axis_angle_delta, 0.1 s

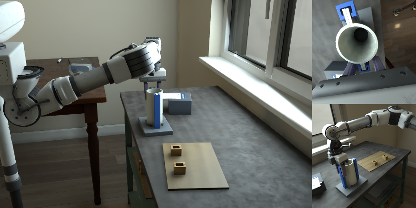R 692 346 129, 0 0 -100, -100 -1 0, 42. Base. Camera 447 -991 609, 18 92 -36, 98 -19 0

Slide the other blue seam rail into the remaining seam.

position: 0.0 0.0 0.6
base: 0.0 0.0 0.0
